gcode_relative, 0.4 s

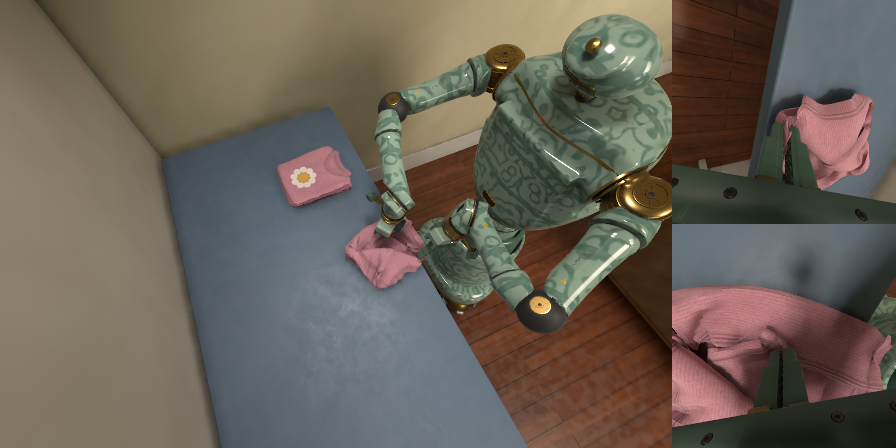R 509 -38 35, 5 -2 -100, -82 -58 -3, 2. L 433 74 38, 56 1 -83, 83 0 56, 5. Base. Camera 810 319 971, -16 -43 -89, -92 38 -2

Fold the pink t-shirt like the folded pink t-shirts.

T1 G91 G1 X0.4 Y0.1 Z0.2 A0.0 B0.0 C0.0 S21.9
T2 G91 G1 X0.0 Y0.0 Z0.0 A0.0 B0.0 C0.0 S0.0
